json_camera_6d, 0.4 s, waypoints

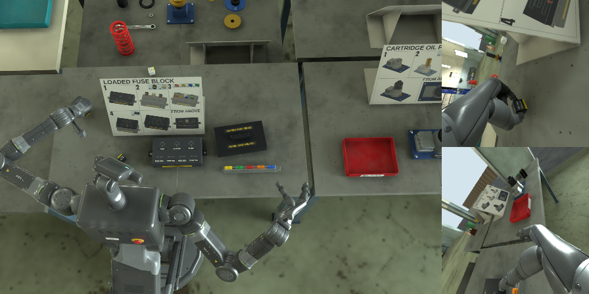R 279 151 1638, -13 -82 55, 96 4 28, 96, tips 15 -12 123, 21 106 124, 4 106 125, -13 107 122, -28 104 102. L -625 -167 1931, -27 6 96, -70 68 -24, 12, tips 15 -27 124, 15 -63 125, 7 -45 63, -10 -42 56, -22 -42 51. Base. Camera 1783, -2 -34 -94
{"right": {"position": [0.279, 0.151, 1.638], "rotation": [0.255, -0.565, -0.784, 0.958, 0.039, 0.284], "gripper": 0.096, "thumb": [0.015, -0.012, 0.123], "index": [0.021, 0.106, 0.124], "middle": [0.004, 0.106, 0.125], "ring": [-0.013, 0.107, 0.122], "little": [-0.028, 0.104, 0.102]}, "left": {"position": [-0.625, -0.167, 1.931], "rotation": [0.663, 0.735, 0.143, -0.698, 0.676, -0.236], "gripper": 0.012, "thumb": [0.015, -0.027, 0.124], "index": [0.015, -0.063, 0.125], "middle": [0.007, -0.045, 0.063], "ring": [-0.010, -0.042, 0.056], "little": [-0.022, -0.042, 0.051]}, "base": [0.000, 0.000, 0.000]}

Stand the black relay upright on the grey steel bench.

{"right": {"position": [0.279, 0.151, 1.638], "rotation": [0.256, -0.566, -0.784, 0.958, 0.039, 0.284], "gripper": 0.096, "thumb": [0.015, -0.012, 0.123], "index": [0.021, 0.106, 0.124], "middle": [0.004, 0.106, 0.125], "ring": [-0.013, 0.107, 0.122], "little": [-0.028, 0.104, 0.102]}, "left": {"position": [-0.626, -0.169, 1.931], "rotation": [0.711, 0.689, -0.138, -0.699, 0.674, -0.240], "gripper": 0.000, "thumb": [0.017, -0.053, 0.115], "index": [0.019, -0.038, 0.115], "middle": [0.007, -0.045, 0.063], "ring": [-0.011, -0.044, 0.055], "little": [-0.021, -0.041, 0.051]}, "base": [0.000, 0.000, 0.000]}
